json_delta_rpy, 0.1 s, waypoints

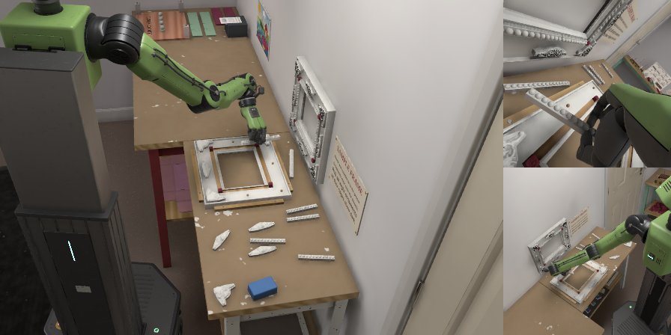R 354 -521 79, -14 6 -99, -84 -53 8, 3, tips 18 34 106, 18 59 108, 7 44 63, -10 43 56. Base. Camera -1094 -547 1171, 77 2 -64, 5 -100 3

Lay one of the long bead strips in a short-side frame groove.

{"arm": {"position": {"x": -1.0, "y": -1.2, "z": 0.6}, "rotation": {"roll": -0.2, "pitch": -0.3, "yaw": 0.7}, "grip": 0.00, "thumb": {"thumb_x": 0.6, "thumb_y": 5.8, "thumb_z": -2.7}, "index": {"index_x": 1.0, "index_y": -5.8, "index_z": -3.0}, "middle": {"middle_x": 0.0, "middle_y": 0.1, "middle_z": 0.0}, "ring": {"ring_x": 0.0, "ring_y": -0.4, "ring_z": 0.2}}, "base": {"forward": -0.3, "left": 0.0, "turn_left": 0.1}}
